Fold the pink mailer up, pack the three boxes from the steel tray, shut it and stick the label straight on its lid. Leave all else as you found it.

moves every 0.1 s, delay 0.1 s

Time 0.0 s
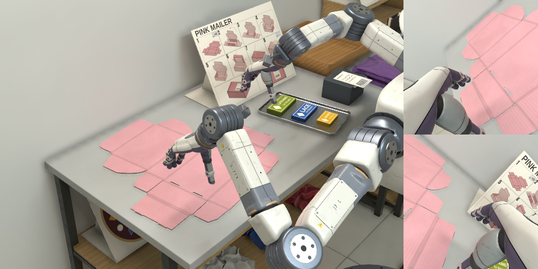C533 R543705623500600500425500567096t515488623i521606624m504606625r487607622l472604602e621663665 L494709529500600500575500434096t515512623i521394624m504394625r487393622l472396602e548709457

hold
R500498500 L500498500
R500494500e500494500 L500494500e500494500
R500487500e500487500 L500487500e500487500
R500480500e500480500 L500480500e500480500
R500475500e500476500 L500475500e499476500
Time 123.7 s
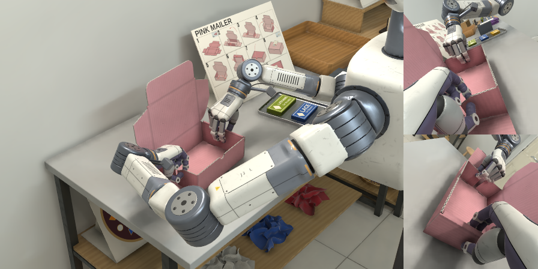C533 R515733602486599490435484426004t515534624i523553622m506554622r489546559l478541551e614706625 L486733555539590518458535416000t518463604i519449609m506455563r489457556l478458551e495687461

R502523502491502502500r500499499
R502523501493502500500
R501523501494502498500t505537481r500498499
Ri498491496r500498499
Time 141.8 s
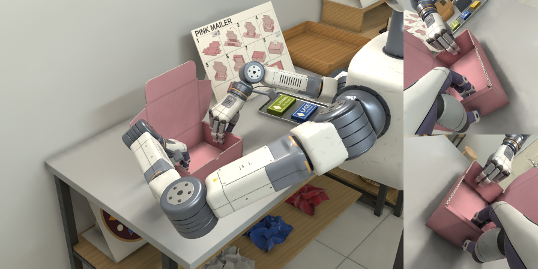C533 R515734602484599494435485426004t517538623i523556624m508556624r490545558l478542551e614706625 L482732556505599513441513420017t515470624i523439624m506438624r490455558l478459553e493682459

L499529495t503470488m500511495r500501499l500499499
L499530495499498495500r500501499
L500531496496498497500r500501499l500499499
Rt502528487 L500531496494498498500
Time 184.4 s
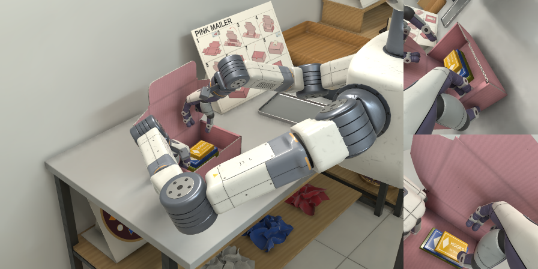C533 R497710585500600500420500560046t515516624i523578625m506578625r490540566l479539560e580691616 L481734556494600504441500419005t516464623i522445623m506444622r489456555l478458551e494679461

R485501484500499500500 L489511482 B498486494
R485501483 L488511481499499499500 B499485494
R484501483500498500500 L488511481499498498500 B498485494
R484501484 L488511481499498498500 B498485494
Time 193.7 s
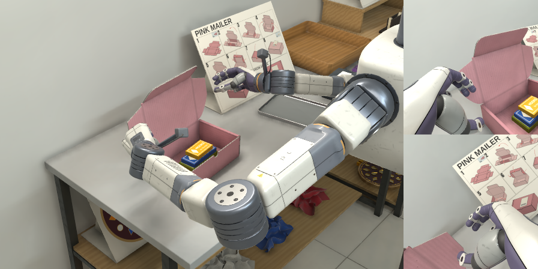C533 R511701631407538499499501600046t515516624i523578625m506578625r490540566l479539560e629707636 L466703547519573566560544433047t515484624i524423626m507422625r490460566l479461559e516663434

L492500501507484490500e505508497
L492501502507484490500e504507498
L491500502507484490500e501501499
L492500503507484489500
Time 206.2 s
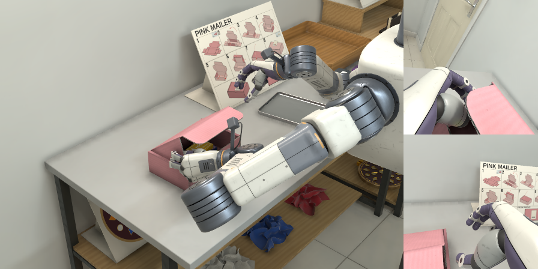C533 R528692602451587499466482592052t515513625i524581625m506580625r490540566l479539560e607704628 L483718558447535577582501557000t517458622i524444624m507445623r490457556l478458551e504680463

R482495483504486485500e470456520
R483495483504487485500e471451520
R483495485503487485500e473456512
R482496483503487485500e475463505
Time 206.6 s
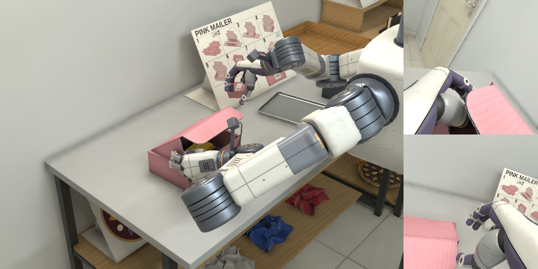C533 R522691595470595497447486583052t515513625i524581625m506580625r490540566l479539560e596687634 L483718558447535577582501557000t517458622i524444624m507445623r490457556l478458551e504680463

R482496483503486485500e475465499
R482496483503486485500e476464497
R481496483503486486500e477464495
R479500479503488488500e476462491
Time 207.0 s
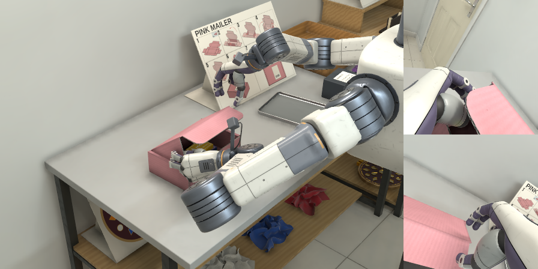C533 R516689589491600498430495571052t515513625i524581625m506580625r490540566l479539560e586673633 L483718558447535577582501557000t517458622i524444624m507445623r490457556l478458551e504680463

R476504474503491490500e475462486
R472510468502495494500e473464478
R469515465e475468475
R475520471e481476478
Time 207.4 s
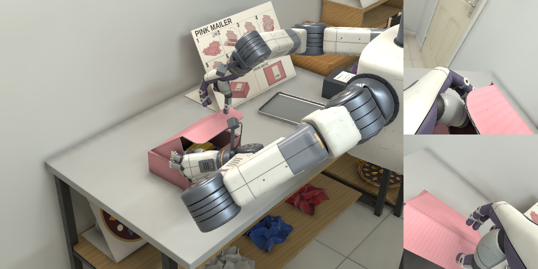C533 R506693577501600501424500565052t515513625i524581625m506580625r490540566l479539560e576659625 L483718558447535577582501557000t517458622i524444624m507445623r490457556l478458551e504680463

R484522482e489485486
R493523493e497499495
R498522498e500508498
R500515500e502508501
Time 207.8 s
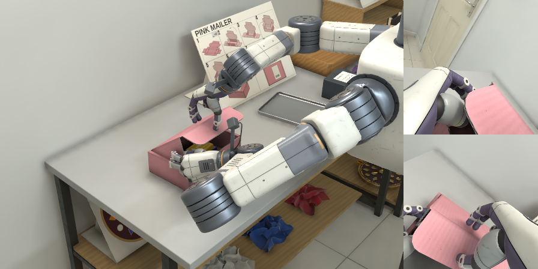C533 R502701572501600500424500565052t515513625i524581625m506580625r490540566l479539560e573656621 L483718558447535577582501557000t517458622i524444624m507445623r490457556l478458551e504680463

hold
R500503500t500501500
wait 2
Lt502489496i499504499m499505498
Rm501499500 Lt501500500i500501500m500501500
Rt500502499 Lt500502500i500498500m500498500
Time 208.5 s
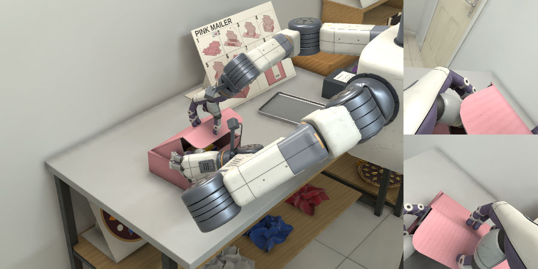C533 R502703572500600500424500565054t515512624i524581625m506581625r490540566l479539560e573657621 L483718557447535577583501556000t517459623i524444625m506445623r490457556l478458551e504680463

Lt500504500i500496500m501495500
Rm500498501 Lt500510500i501491500m500490500r500501502l500501501
Rt500503500 Lt499513501i500491500m500491501r501503503l500500503
Lt499513501m500494501r500502506l500501503
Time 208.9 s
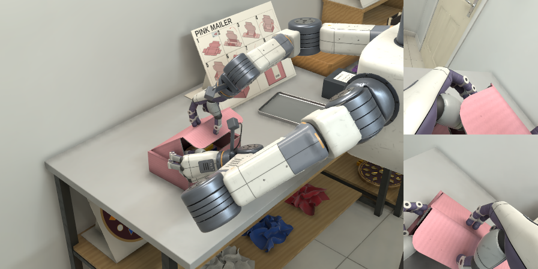C533 R502703572500600500424500565054t515512624i524581625m506581626r490540566l479539560e573657621 L483718557447535577583501556018t516469623i525436625m507436623r490459558l478459552e504680462

Rt500504501m500497500 Lt499510501i499498501m500498502r500501504l501502505
L505499496t499506501l501502504
L514499486m500499501r500500502l500500503
Rt501505500 L517497476r500500502l500500502
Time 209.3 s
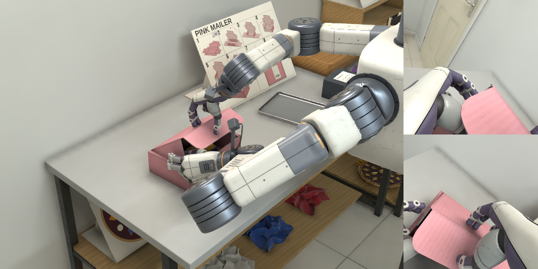C533 R502703572500600500424500565053t514512625i524581625m506580626r490540566l479539560e573657621 L485718555447535577583501556030t515478624i524434626m507434625r490460562l478461557e505679461

L512497471t500498500r500500502
L499496468t500495500r500500502
Rt501503500m500499499 L485494467r500500502l501500501
L477493473498504502500t500510500i500487500m499487500r500500502
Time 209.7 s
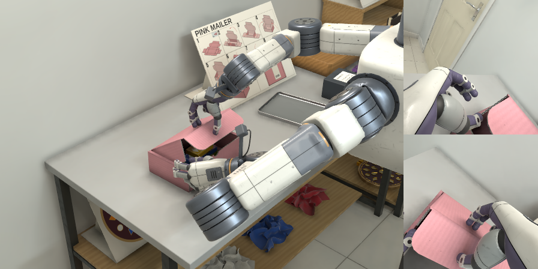C533 R502703572500600500424500565051t515514625i524581625m507580626r490540566l479539560e573657621 L486716543447536577583501556026t515475625i524434626m507433625r490460565l478461559e508674449

L478492485495510505500t500517500i500481500m499481500
L481493496492515508500
L483493501491517508500
Rt501501500 L483493502491517509500
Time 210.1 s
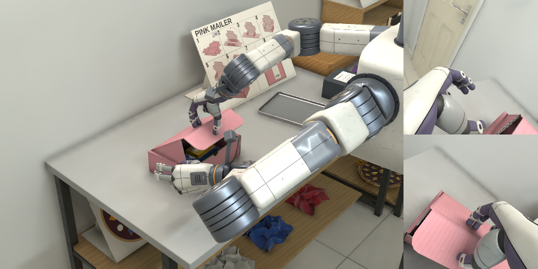C533 R502703572500600500424500565051t515514625i524581625m507580625r490540566l479539560e573657621 L478713540458539582590512541061t515491625i524415626m506415625r490460566l479461559e511664439

L484492502492517509500
Rt501501499 L483492502492518509500
Rm499500500 L483492502491518508500
L483492503491517508500
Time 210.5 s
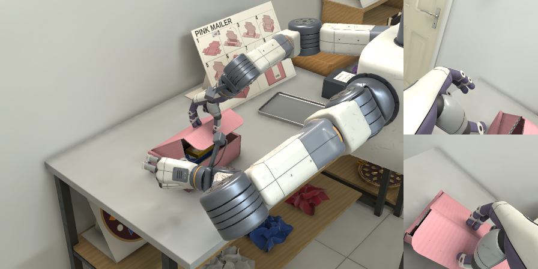C533 R502703572500600500424500565050t515515624i524581625m506580625r490540566l479539560e573657621 L473710541473544585595527516062t515491625i524415626m506414625r490460566l479461559e515657434

Rt501500500 L484493504492517509500
L484494506492517509500
Rm501501500 L484496508492517509500
Rt500500501 L484497511492517509500
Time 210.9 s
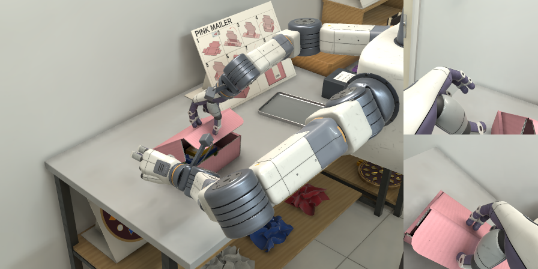C533 R502703572500600500424500565051t516514624i524581625m506580625r490540566l479539560e573657621 L467708543487552585592538491062t515491625i524415626m506414625r490460566l479461559e516655432

L485499512492517509500
Rt500499500 L486499512492517508500
L487499511492515507500
L488499511493514507500e491499510
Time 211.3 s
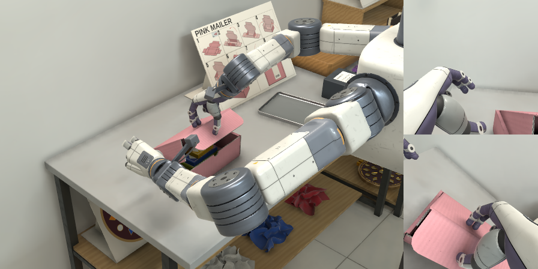C533 R502703572500600500424500565052t516514624i524581625m507581625r490540566l479539560e573657621 L462708548500560580582546466062t515491625i524415626m506414625r490460566l479461559e513656435

Rt499499500 L489499510494513507500e488495514
L489499510494512507500e487491515
L489499510493512507500
L488499512492514508500
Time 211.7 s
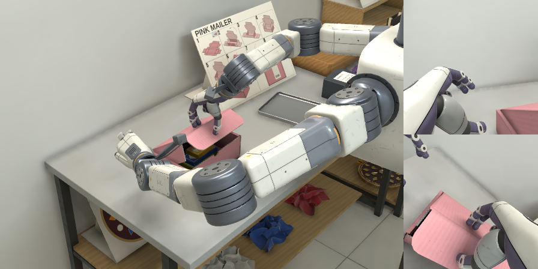C533 R502703572500600500424500565052t515513624i524581625m507581625r490540566l479539560e573657621 L458708551507567574570549449062t515491625i524415626m506414625r490460566l479461559e508653441

L487498513492516508500
L486499514491518509500
L486499513491518509500
L486499513491517509500e485487532
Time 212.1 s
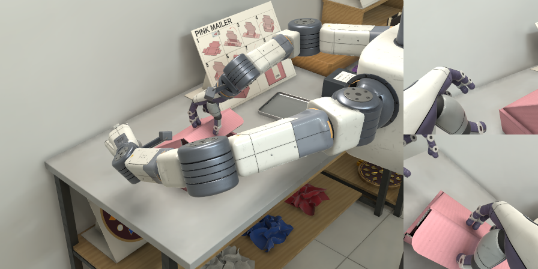C533 R502703572500600500424500565052t515513624i524581625m507581625r490540566l479539560e573657621 L452708556514577563550549429062t515491625i524415626m506414625r490460566l479461559e501646453

L486499514491517508500e487491533
L486499514491517509500e487496535
L487499514491517509500e489497535
L487500514491517509500e489501538
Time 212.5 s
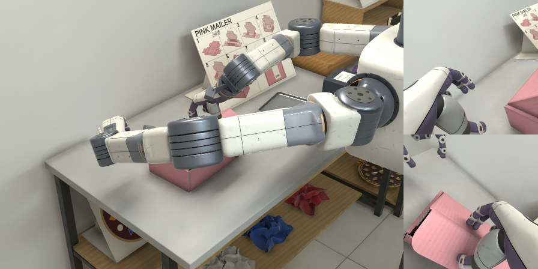C533 R502703572500600500424500565052t515513624i524581625m507581625r490540566l479539560e573657621 L447708561517585549527544414062t515491625i524415626m506414625r490460566l479461559e496644466

L488500516491517509500
L493502518491517509500
L500504521492517509500e494503540
Rt500500501 L511509526492517508500e496505537
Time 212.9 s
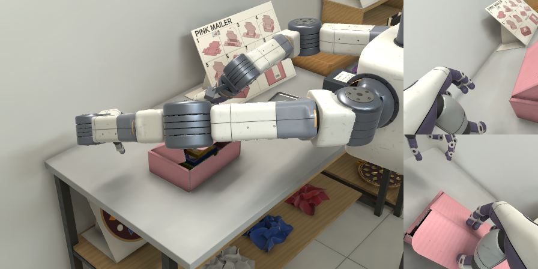C533 R502703572500600500424500565052t515513624i524581625m507581625r490540566l479539560e573657621 L444709567517592535501535406062t515491625i524415626m506414625r490460566l479461559e492644482

L519513530491517508500
L524514533491517509500
L526514534491517510500
L527515534492518509500e503503536
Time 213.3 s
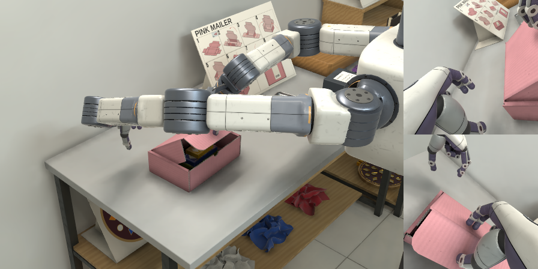C533 R502703572500600500424500565052t515513625i524581625m507581625r490540566l479539560e573658621 L452714578512597520475522406062t515491625i524415626m506414625r490460566l479461559e492644496

L527515534491518509500e505505537
Rt500500499 L526516533491517509500e506506540
L525516531492516508500e509502540
L523518526493514507500
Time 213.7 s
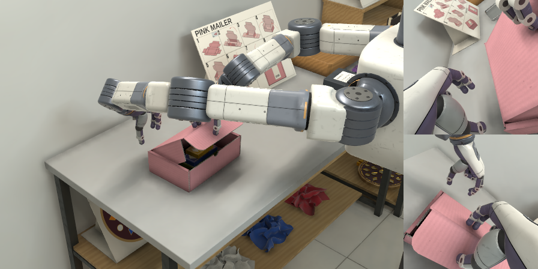C533 R502703572500600500424500565052t515513624i524581625m507581625r490540566l479539560e573657621 L462720591503600506452507413062t515491625i524415626m506414625r490460566l479461559e495646511

L520520518495511506500
L515523506497506503500
L510523497
L504515496
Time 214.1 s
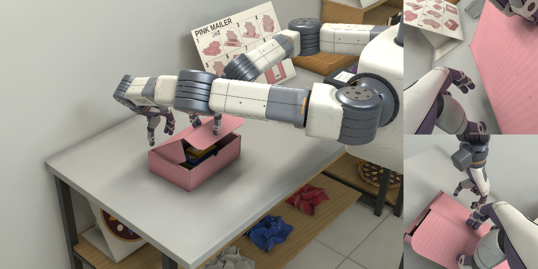C533 R502703572500600500424500565053t515513624i524581625m507581625r490540566l479539560e573657621 L468729595499600501443500418062t515491625i524415626m506414625r490460566l479461559e497649517

L502506498
hold
Rt501501500
hold
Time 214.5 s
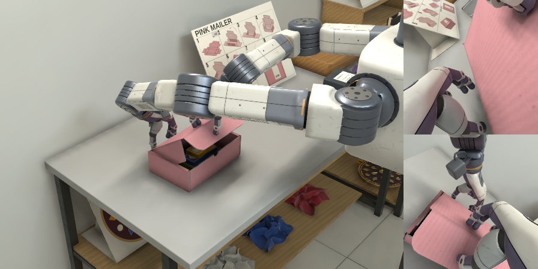C533 R502703572500600500424500565053t515513624i524581625m507581625r490540566l479539560e573657621 L469730594499600501443500418062t515491625i524415626m506414625r490460566l479461559e496649517

hold
L499500500
L498500500
hold
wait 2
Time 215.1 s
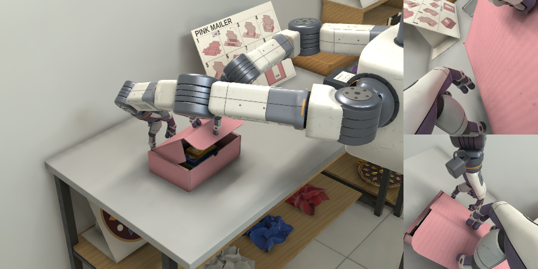C533 R502703572500600500424500565053t515513624i524581625m507581625r490540566l479539560e573657621 L468730594499600501443500418062t515491625i524415626m506414625r490460566l479461559e496649517

R499505499505500506500 L506500493
R498509499510500512500e499501498 L510500487e493494477
R496511500513499515500e498503496 L508500488
R494510502514499516500e499511495 L503500494
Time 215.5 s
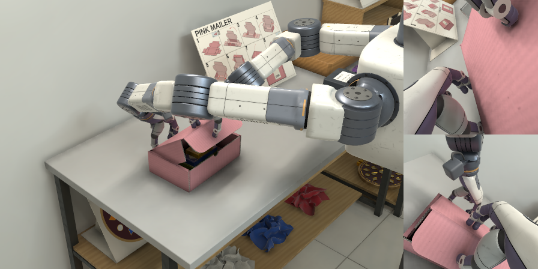C533 R501705572488599510425484564053t514512624i524581625m507581625r490540566l479539560e573658620 L471730591499600501443500418062t515491625i524415626m506414625r490460566l479461559e495648511

R492509505513500515500t501503501e500518494
R492508507512500515500e501521494 Lt501501500
R492507507510500512500e502518496
R494508505507500508500t502506500e503516498
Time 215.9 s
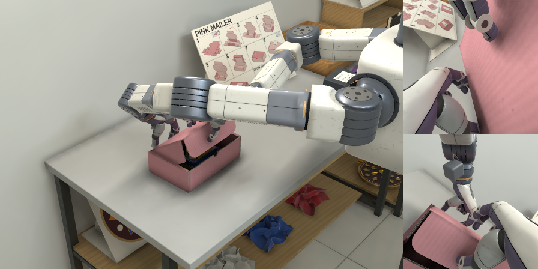C533 R498707575470592525430461559055t514510625i524581625m507581625r490540566l479539560e573664618 L471730591499600501443500418062t514492624i523415626m506414625r490460566l479461559e495648511

R497511503504501504500t502506500e503516497
R500514501t502506500e504518497 Lt502500500i501500499
R501516500500500500500t502506500e506521498
R502517499498500498500e507523498
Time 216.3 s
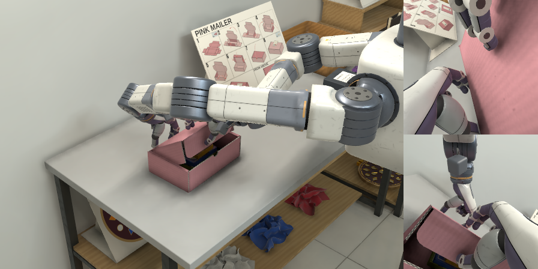C533 R497711575467590527431457558053t515513625i524581625m507581625r490540565l479539560e575671617 L471730591499600501443500417062t514492624i523415625m506414625r490460566l479461559e495648511

R502518499496500496500e507523497 Lt502501500i501499500
R502516499495501495500t501502499i500502500m500502500r500501502e507520498
R505511497495500493500r500501503e505513499
R510506493494500492500t501500500i500504501m500504501e503508499 Li501498501
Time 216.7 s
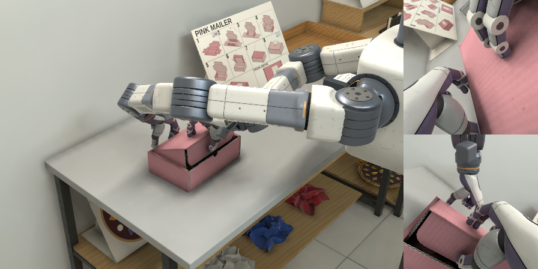C533 R499716573473594522429465561058t515511624i524583625m507584625r490540566l479539560e577678616 L471730591499600501443500418062t515492624i524415625m506414625r490460566l479461559e495648511

R513505490493500492500t501501500i500503500e502506499
R513507489493500492500t500498500i499503500m499501500r500500499 Li500499500
R511510490494500492500t499496500i499501500 Lt499500500i499501500
R510514492494500493500t499496500m499497500
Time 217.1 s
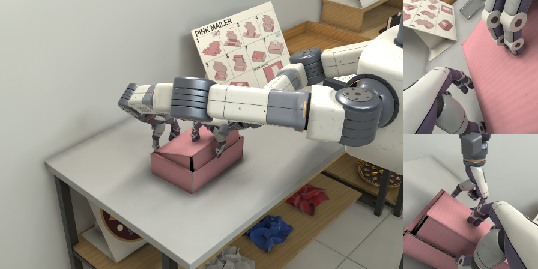C533 R504718569483597515426477563065t516510624i523589625m506590625r490541566l479539560e578680616 L471730590499600501443500418063t516492624i524414626m506414625r490460566l479461559e495648511

R507515494495500494500
R505514496i500499500m500495500
R503513497i500499500m500494500
R502511498499500499500
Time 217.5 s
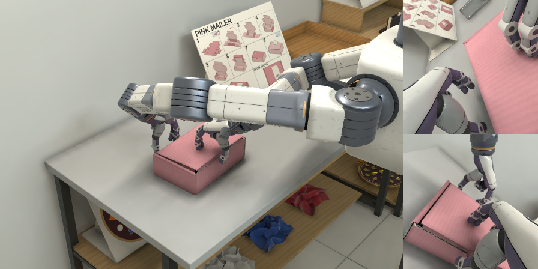C533 R506723568487599511425483564066t515507624i523587625m506589625r490540566l479539560e579683615 L471730591499600501443500418063t515492624i523414626m506414625r490460566l479461559e495648511

R501508499m500494500
hold
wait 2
Rm500495500
R506497502501500501500t500512500i500488500m500487500 L499490501t500488500i500511500m500512500
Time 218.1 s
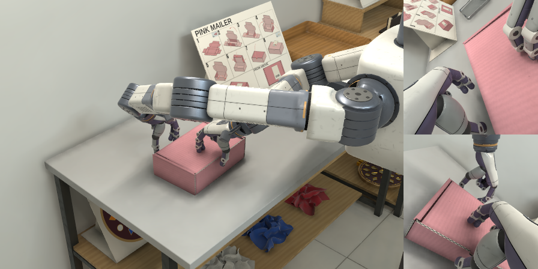C533 R506724567487599511425483564065t515507624i523587625m506588625r490540566l479539560e579683615 L471730590499600501443500418063t515492624i523414626m506414625r490460566l479461559e495648511

R515485506505500506500m500488500 L497470503
R522473511509500511500t500511500i500489500m500488500e505489517 L494452504t500499500i500501500m500501500
R526467512511500513500t500509500m500495500e504485518 L495445505t500490499i500504499m500505499r500500499l500500499
R526467512512500513500t500502500i500495500m500495500e503484517 L495450500t500497500i500503500m500503500r500500501l500501500
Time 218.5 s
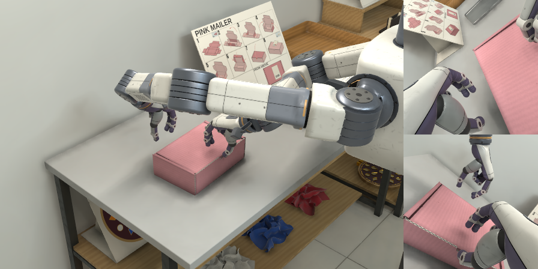C533 R513715571475595521428468561037t515521625i523574626m506573625r490540566l479539560e581680620 L469715592499600501443500418046t515483625i523422626m506422625r490460566l479461559e495639510

R525468512512500513500t500503500i500495500m500496500e502485515 L494459491t501489498i500508499m500507498r500500499l500500499
R519474510510500511500t500503500i500497500m500498500 L492471476t500501500i500501500m501500500r500500501l500500501
R510486505t501513497i500494498m500495498r500500498l500501498 L492482462t500503500
Rt500504499i500497499m500498499r500499500l500500499 L493490452t499505501m500498501
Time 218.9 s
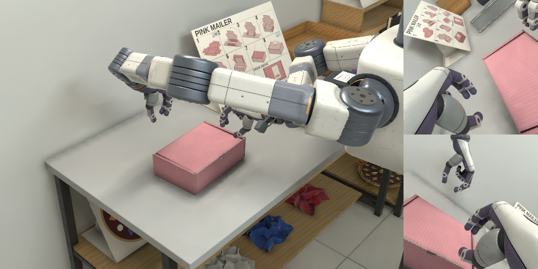C533 R520705575461587532434450556026t515527624i523568625m506569625r490541565l478539559e581675625 L467702584499600501443500418036t515478624i523427625m507427625r490460566l479461560e494631501

Rt500498501i500501501m500500501r500500501 L493494447e497499449
Rt499494501i500503501l501500501 L494496457
L496498477
hold
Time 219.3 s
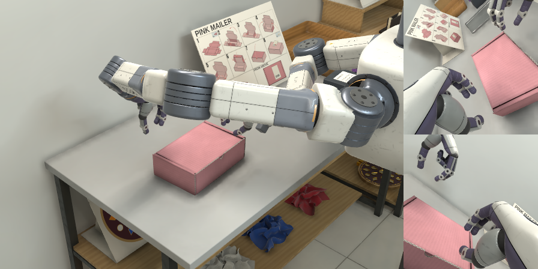C533 R520705575462587532434450556028t515525624i523569625m506569625r490540566l479539559e581675625 L465700568499600502443501418040t515481624i523426625m506426625r490460567l479461560e494631486

hold
hold
R500500500
hold
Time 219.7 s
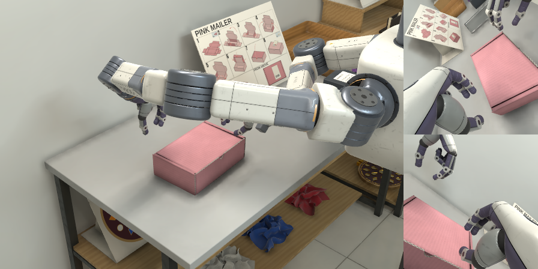C533 R520705575462587532434450556029t515525624i523569625m506569626r490540566l479539560e581675625 L465700568499600501443500418040t515481624i523426625m506426625r490460567l479461560e494631486

hold
R500501500499500499500
R500504501498499498500
R500507501496498497500
R500509501494497495500
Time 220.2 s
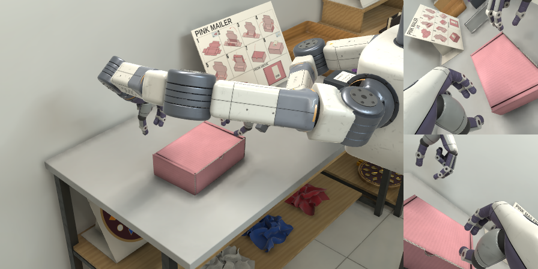C533 R520706576463588530432452556029t515525624i523569625m506569626r490540566l479539560e582676626 L465700568499600501443500418040t515481624i523426625m506426625r490460567l479461560e494631486

R500510500492496494500
R500512500490494493500e515512510
R501514501488493493500e519514513
R502515501485493493500e523517514
